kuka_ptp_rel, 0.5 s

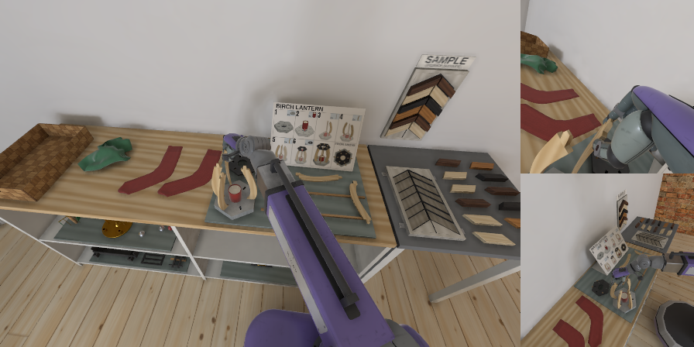R joints -27 92 63 22 -39 -10, 643 385 246, 13 35 -93, 82 48 30, 8, tips 15 26 122, 15 66 123, 7 33 70, -8 29 64, -17 31 56. Torso joints 695. Base. Head 7 49. Camera 34 182 852, 65 8 -75, 12 -99 0

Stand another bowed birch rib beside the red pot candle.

PTP_REL {A1 0.57, A2 0.01, A3 -7.0, A4 2.98, A5 -0.09, A6 -3.61}
GRIP(0.0)
